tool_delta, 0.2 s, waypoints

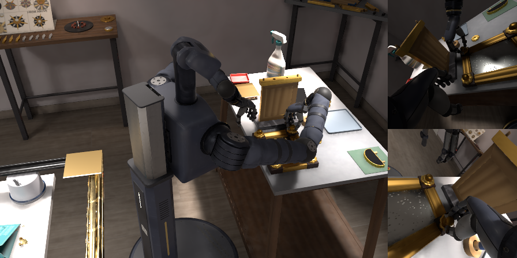R 426 1082 1444, 1 100 -1, -73 1 68, 24, tips 15 28 125, 21 67 126, 3 66 125, -12 62 121, -28 64 109. L 208 1034 1417, 0 100 0, -83 0 -56, 58, tips 15 -10 124, 21 -84 126, 4 -83 125, -12 -84 122, -28 -86 109. Base. Camera 1887, -1 60 80, 100 2 0

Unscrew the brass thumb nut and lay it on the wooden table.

R501500500499501552501t500501500i500499499m500501500r500501500l500500500 L500500500501500500499t500500500i500500500r500500500 B500500500
